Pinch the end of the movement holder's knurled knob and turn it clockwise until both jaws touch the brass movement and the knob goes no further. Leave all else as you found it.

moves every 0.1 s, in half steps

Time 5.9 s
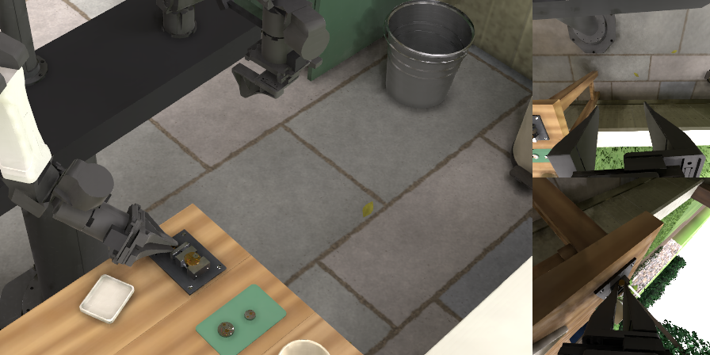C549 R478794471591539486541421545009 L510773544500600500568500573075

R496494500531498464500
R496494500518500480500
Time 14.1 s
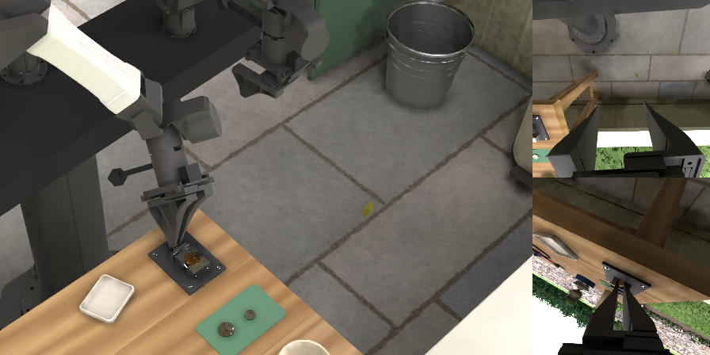C549 R478796472537566434570527566009 L510773544500600500568500573075

R507488495559498434500
R506486494560498432500
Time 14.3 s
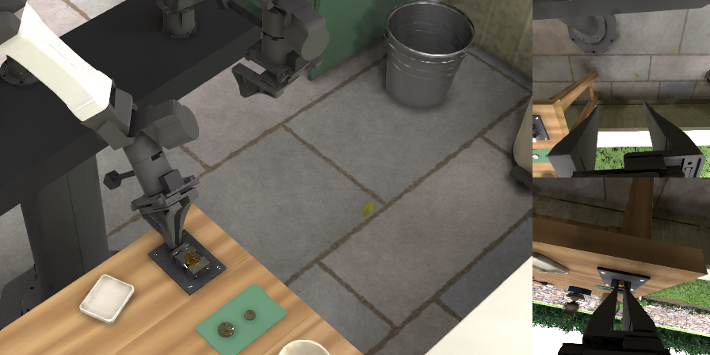C549 R479795472552568448572498569009 L510773544500600500568500573075

R505486496560496432500
R502492496559496434500
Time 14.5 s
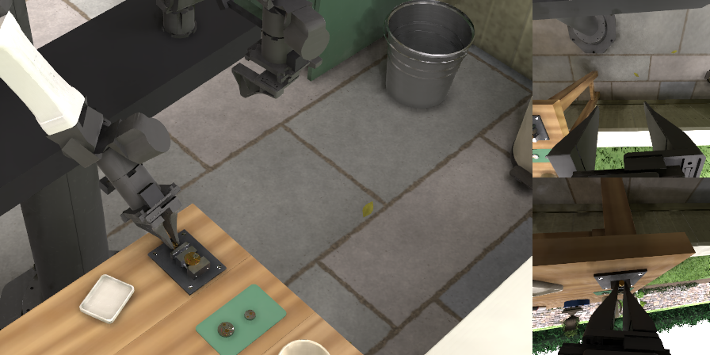C549 R478795472563566459569476568009 L510773544500600500568500573075

R499500497559496437500
R496504500558496438500
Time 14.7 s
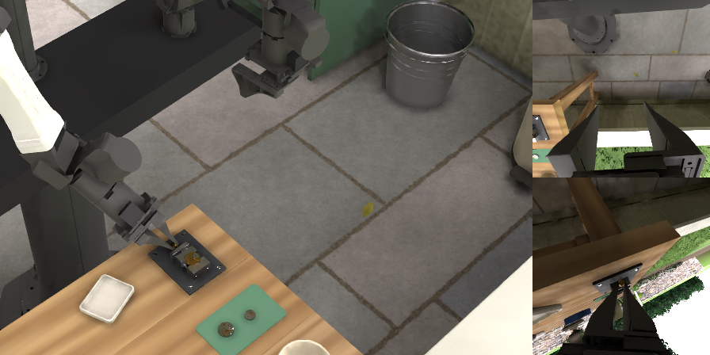C549 R478795472580555475557443558009 L510773544500600500568500573075

R493504501558496438500
R492504502549498447500
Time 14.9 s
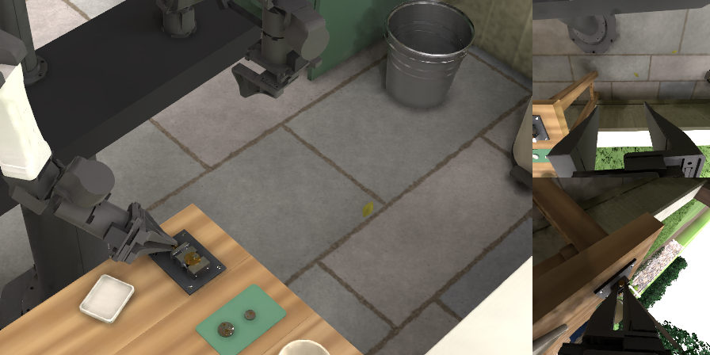C549 R478795472588544483546426549009 L510773544500600500568500573075

R492504502535498464500
R491506500519500481504
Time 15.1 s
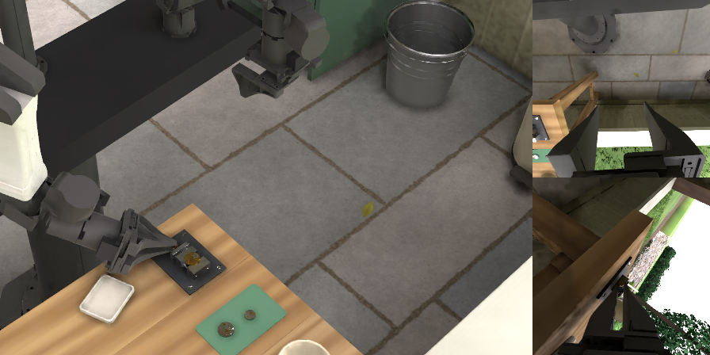C549 R477794472594531490533413538009 L510773544500600500568500573075

R493506501
hold
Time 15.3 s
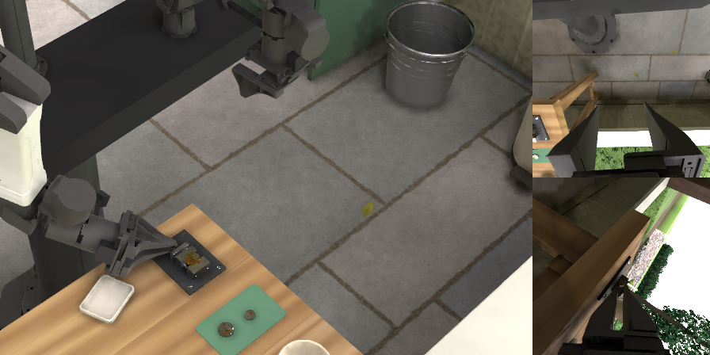C549 R477794472595529490531412536009 L510773544500600500568500573075

hold
hold
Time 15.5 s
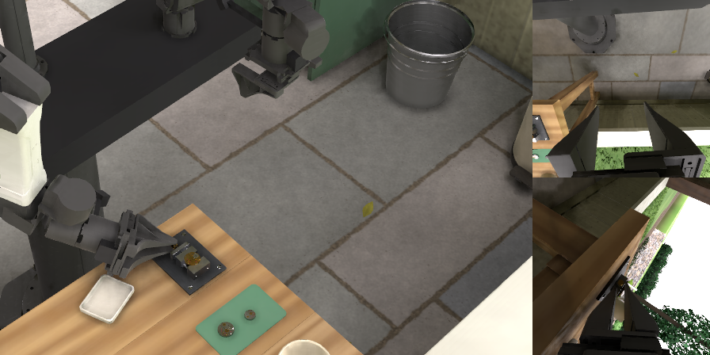C549 R477794472595529490531412536013 L510773544500600500568500573075

hold
R497506501496500507500
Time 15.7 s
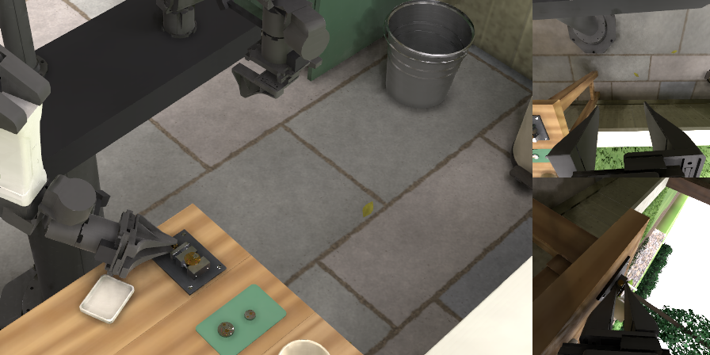C549 R477794472595529490531412536013 L510773544500600500568500573075

R504500500485500515500
R511496497469502531507
